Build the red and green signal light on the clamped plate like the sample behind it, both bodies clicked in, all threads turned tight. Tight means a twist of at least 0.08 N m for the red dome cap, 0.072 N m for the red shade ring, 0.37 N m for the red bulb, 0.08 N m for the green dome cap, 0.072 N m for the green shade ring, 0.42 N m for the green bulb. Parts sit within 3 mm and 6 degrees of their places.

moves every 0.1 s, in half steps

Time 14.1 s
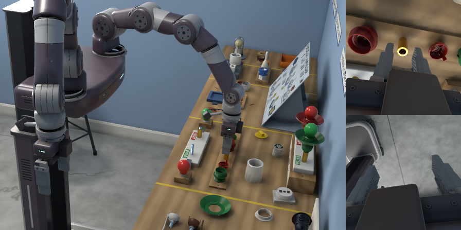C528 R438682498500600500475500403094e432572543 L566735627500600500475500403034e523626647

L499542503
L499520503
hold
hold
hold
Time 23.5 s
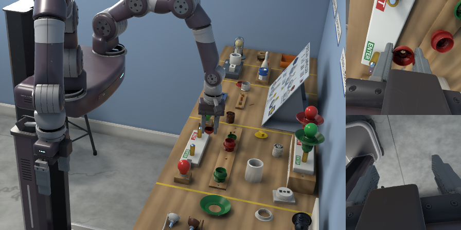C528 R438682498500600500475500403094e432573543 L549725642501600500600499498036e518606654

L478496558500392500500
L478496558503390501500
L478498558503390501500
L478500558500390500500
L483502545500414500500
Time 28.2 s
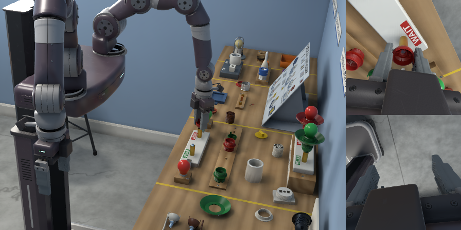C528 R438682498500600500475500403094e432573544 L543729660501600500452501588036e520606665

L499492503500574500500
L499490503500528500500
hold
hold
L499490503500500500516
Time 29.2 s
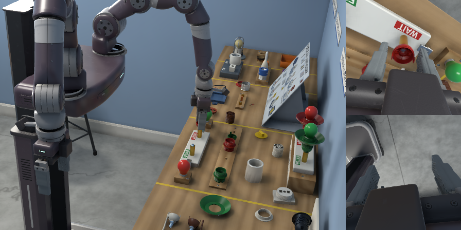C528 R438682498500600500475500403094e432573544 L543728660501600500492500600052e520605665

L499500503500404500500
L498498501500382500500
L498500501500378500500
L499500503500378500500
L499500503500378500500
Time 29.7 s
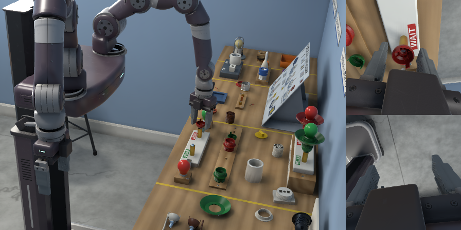C528 R438682498500600500475500403094e432573544 L543728660501600500412501548052e520605665

L499500503500376500500
L498500501500376500500
L499500503500378500500
L499500503500378500500
L499500503500376500500
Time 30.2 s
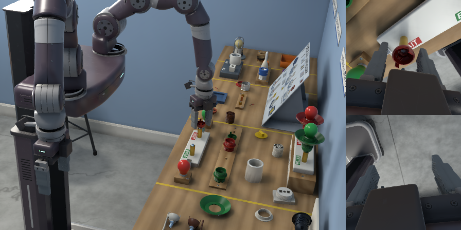C528 R438682498500600500475500403094e432573544 L543728660501600500419501442052e520605665

L498500501500376500500
L498498501500378500500
L499498503500378500500
L499500503500378500500
L499500503500376500500
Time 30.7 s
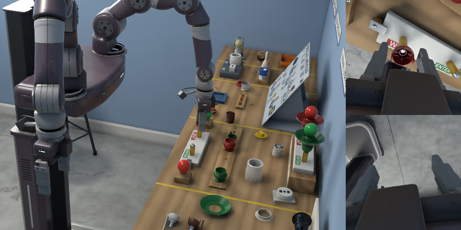C528 R438682498500600500475500403094e432573544 L543728660501600500506500400052e520606665

L498500501500376500500
L499498503500378500500
L499500503500378500500
L499500503500376500500
L498500501500376500500
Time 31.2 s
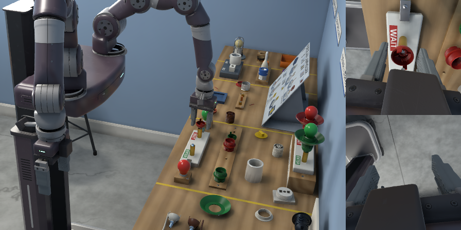C528 R438682498500600500475500403094e432573544 L543729660500600500596500473052e520606665

L498498501500386500482
L498498501500428500500
L499500503500472500500
hold
L501500502501508497500
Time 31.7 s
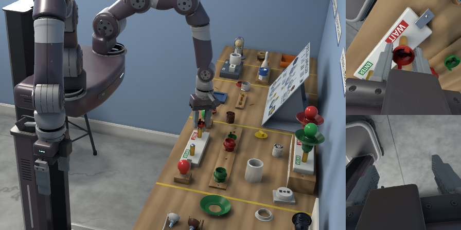C528 R438682498501600500475500403094e432573544 L543729660499600500596501528036e520606665

L501500502499550498500
L501500502500596500500
L501500502500620500500
L501500502500624500500
L501500502498624501500
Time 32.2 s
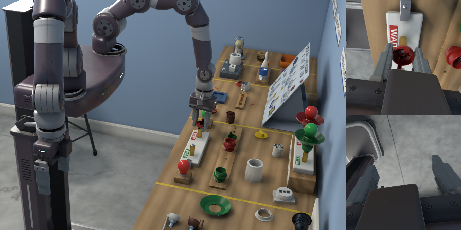C528 R438682498501600500475500403094e432573544 L543729660500600500592500462036e520606665

L501500502498624501500
L501500502498626501500
L501500502499626498500
L501500502499626498500
L501500502500624500500
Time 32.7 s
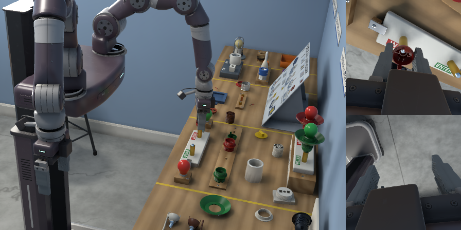C528 R438682498501600500475500403094e432573544 L543729660501600500493500400036e520606665

Re500502500 L501500502498624501500e508498499
L501500502498624501500
L501500502500622500500
L501500502500622500500
L501500502500624500500
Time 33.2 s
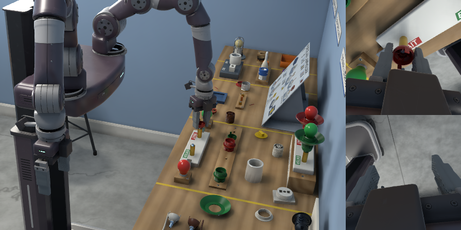C528 R438682498500600500475500403094e432573544 L543729660500600500407500462036e521606665

L501500502497624499500
L500500500497624499500
L501500502500622500500
L501500502500622500500
L501500502499624498500
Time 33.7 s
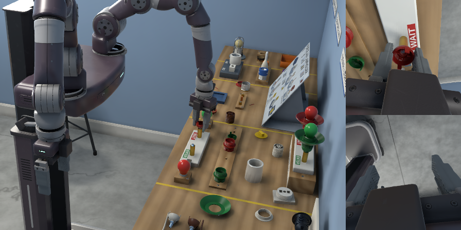C528 R438682498501600500475500403094e432573544 L543729660500600500426500567036e521606665

L501500502497624499500
L501500502500614500500
L501500502500574500500
hold
hold
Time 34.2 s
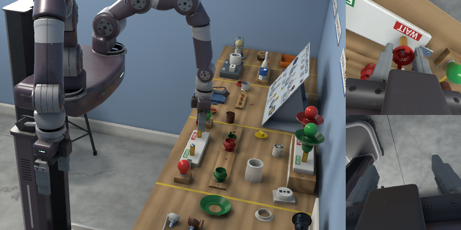C528 R438682498501600500475500403094e432573544 L543729660500600500494500600036e520606665

hold
L500500500499500498516
hold
L499500503498498501500
L497498503
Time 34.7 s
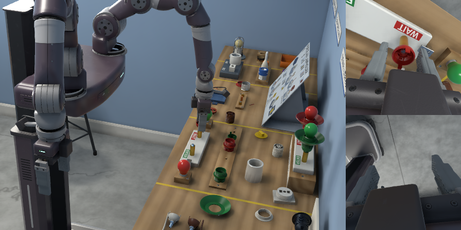C528 R438682498500600500475500403094e432573544 L543729660500600500495500600052e520606665

L497498503500472500500
L498498501500426500500
L498498501500390500500
L499498503500378500500
L499500503500378500500
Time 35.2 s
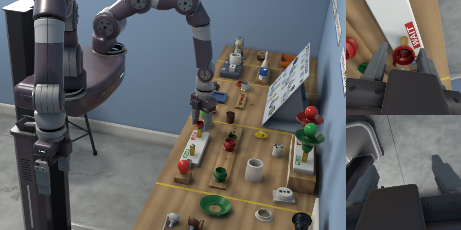C528 R438682498500600500475500403094e432573544 L543729660501600499425501566052e520606665

L499500503500378500500
L498500501502376499500
L498498501502376499500
L498498501500378500500
L499498503500378500500
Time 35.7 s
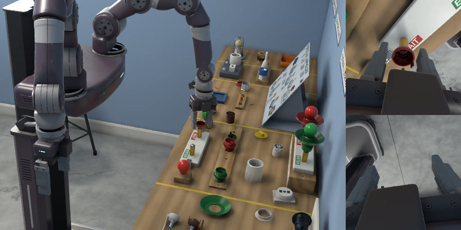C528 R438682498500600500475500403094e432573544 L543729660501600500408501461052e520606665

L499498503500376500500
L499498503500376500500
L499500503500376500500
L499500503500378500500
L499498503500378500500
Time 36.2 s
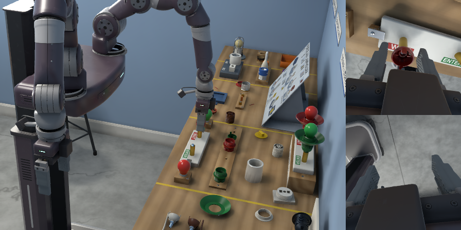C528 R438682498500600500475500403094e432573544 L543729660500600500495500400052e520606665

L499498503500378500500
L496498501500376500500
L496500501500376500500
L498498501500378500500
L499498503500378500500
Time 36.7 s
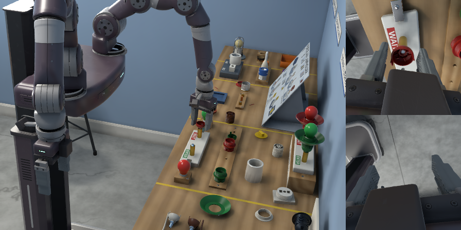C528 R438682498500600500475500403094e432573544 L543729660500600500588500452052e520606665

L499498503499378498500
L499500503501376497500
L498498501500404500482
L498498501500452500500
L499498503500486500500
